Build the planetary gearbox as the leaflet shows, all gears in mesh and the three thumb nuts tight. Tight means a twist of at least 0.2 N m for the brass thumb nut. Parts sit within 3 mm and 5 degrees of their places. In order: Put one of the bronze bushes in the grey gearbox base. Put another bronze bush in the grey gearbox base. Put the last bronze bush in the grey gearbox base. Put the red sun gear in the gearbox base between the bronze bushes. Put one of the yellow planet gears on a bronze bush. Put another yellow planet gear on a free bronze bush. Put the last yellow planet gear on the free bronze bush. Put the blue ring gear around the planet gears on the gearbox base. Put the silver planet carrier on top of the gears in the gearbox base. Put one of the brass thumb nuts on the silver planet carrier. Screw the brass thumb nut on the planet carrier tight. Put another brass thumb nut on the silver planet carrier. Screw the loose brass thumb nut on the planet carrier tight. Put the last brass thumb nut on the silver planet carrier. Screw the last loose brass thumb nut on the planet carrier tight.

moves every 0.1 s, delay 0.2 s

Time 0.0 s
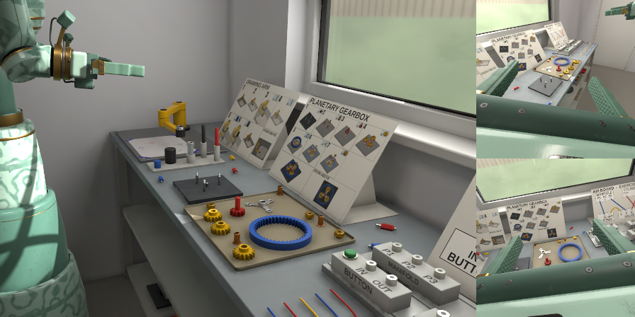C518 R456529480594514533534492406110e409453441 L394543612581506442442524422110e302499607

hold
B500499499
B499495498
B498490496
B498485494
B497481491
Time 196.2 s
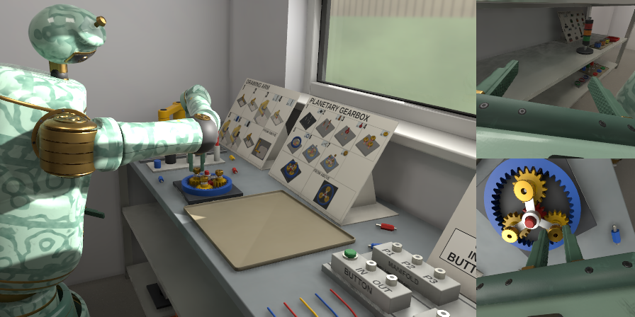C518 R475617576500600499400500492023e485568505 L390669582595506469469524408110e313612556

hold
R501501500500500500515
R501501500500500500511
hold
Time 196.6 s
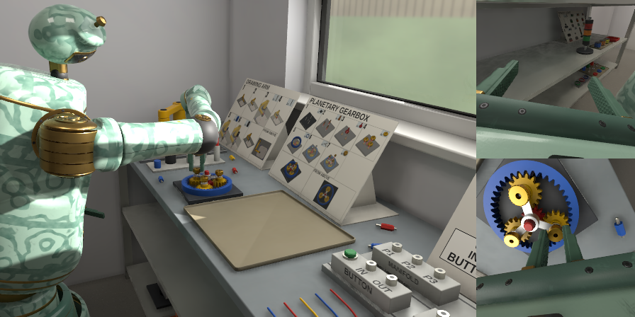C518 R475617576499600500400499505025e485569504 L390669582595506469469524408110e313612556

hold
R499500499500496500500
R499500499500476500500
R500499500500454500500
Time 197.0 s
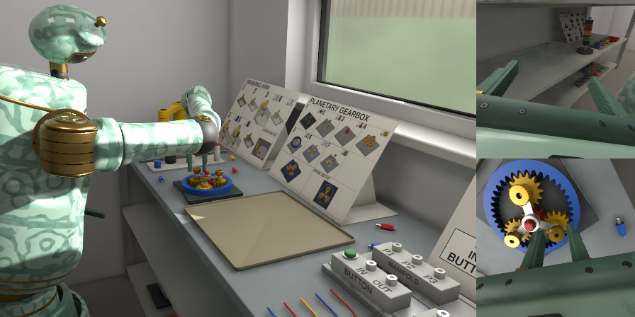C518 R475617576499600500400499505034e485569504 L390669582595506469469524408110e313612556

R500499500500442500500
R500499500500440500500
R500499500500440500500
R500499500500440500500
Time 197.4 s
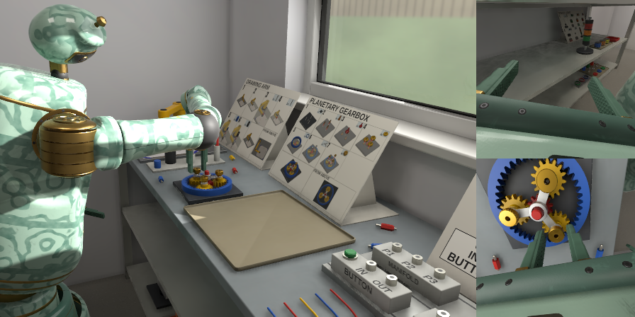C518 R475617576499600499418499443034e485566504 L390669582595506469469524408110e313612556

R499500500500440500500
R499500499500439501500
R500499499500439501500
R500499500500440500500e500495499
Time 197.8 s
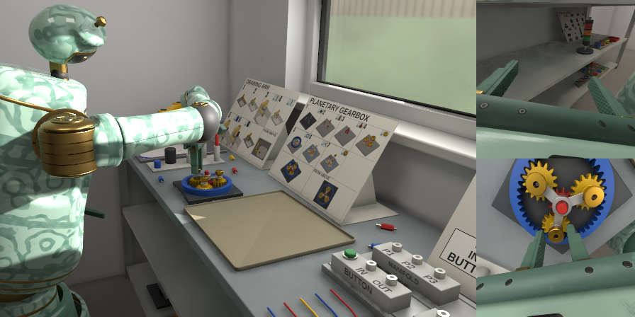C518 R475617576500600499480499402034e485561504 L390669582595506469469524408110e313612556

R500499500501440500500
R499499500500439500500
R500499500500439500500
R500499500500440500500
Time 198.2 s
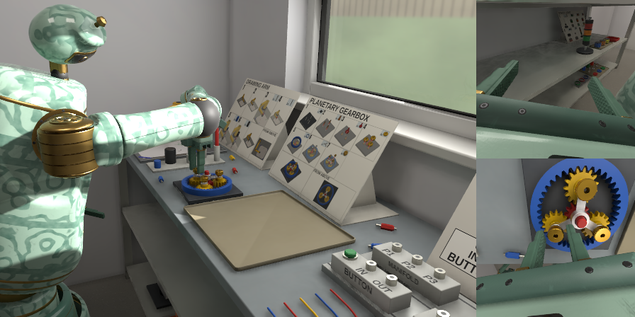C518 R475617576500600500570500429034e485558504 L390669582595506469469524408110e313612556

R500500500500440501500
R500500499500440501500
R500499500500439500500
R500499499500440500500
